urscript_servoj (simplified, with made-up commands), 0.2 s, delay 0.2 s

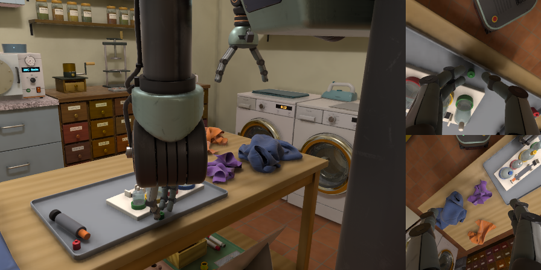R joints 61 -22 47 -11 -110 -74, 642 -28 341, 0 0 -100, 0 100 0, 126, tips 0 -75 146, 12 74 147, -12 74 147. L joints -1 -1 92 -1 -91 -31, 416 233 35, 0 0 -100, -86 51 0, 29, tips 0 24 145, 12 -23 146, -12 -22 147. Torso joints 886. Base. Camera -309 260 429, 95 -17 -27, -17 -99 2
right: servoj([1.0713, -0.3847, 0.8157, -0.1928, -1.9124, -1.2945])
right: rq_move(0)
right: set_thumb([0.000, -0.075, 0.146])
right: set_index([0.012, 0.074, 0.147])
right: set_middle([-0.012, 0.074, 0.147])
left: servoj([-0.0104, -0.0187, 1.6001, -0.0219, -1.5858, -0.5349])
left: rq_move(196)
left: set_thumb([0.000, 0.024, 0.145])
left: set_index([0.012, -0.023, 0.146])
left: set_middle([-0.012, -0.022, 0.147])
set_torso([0.886])
set_base([0.000, 0.000, 0.0000])

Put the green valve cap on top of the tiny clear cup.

left: servoj([-0.0033, -0.0137, 1.5813, -0.0166, -1.5757, -0.5954])
left: rq_move(233)
left: set_thumb([0.000, 0.016, 0.145])
left: set_index([0.012, -0.016, 0.146])
left: set_middle([-0.012, -0.016, 0.146])
set_base([0.000, 0.000, -0.0001])
